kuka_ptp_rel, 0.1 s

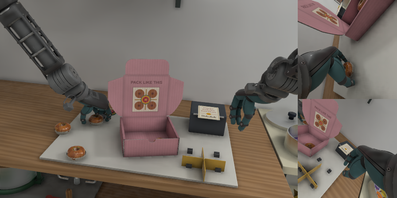R joints -66 20 -11 120 -165 10 163, 108 -167 129, 8 9 -99, 90 42 11, 16, tips 15 31 124, 24 62 125, 6 62 125, -10 40 66. L joints -21 57 -60 94 97 28 -93, 173 302 23, 35 25 -90, -58 81 -1, 44, tips 14 -7 124, 15 -88 126, 6 -43 74, -10 -40 66. Torso joints 677. Base. Camera -695 -104 497, 90 23 -38, 27 -96 5

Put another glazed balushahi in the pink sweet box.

L: GRIP(43.9)
